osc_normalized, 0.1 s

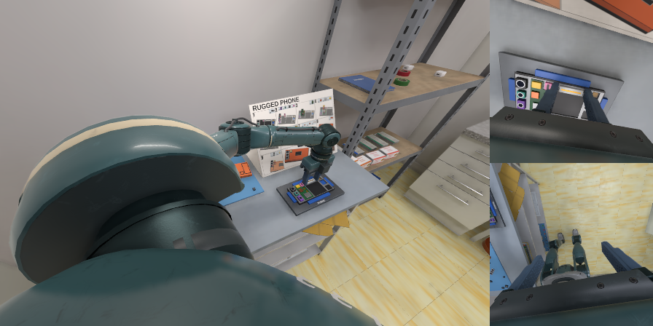R 328 -130 370, 0 0 -100, 0 -100 0, 110. L 543 331 35, 0 0 -100, 99 -11 0, 48. Base. Head 58 43. Camera 73 70 562, 39 62 -68, 85 -53 0

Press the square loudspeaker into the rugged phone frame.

[0.000, 0.000, 0.000, 0.000, 0.000, 0.000, -1.00, -0.002, 0.002, 0.024, 0.000, 0.000, 0.000, -0.05, 0.000, 0.000, 0.000, 0.000, 0.000]
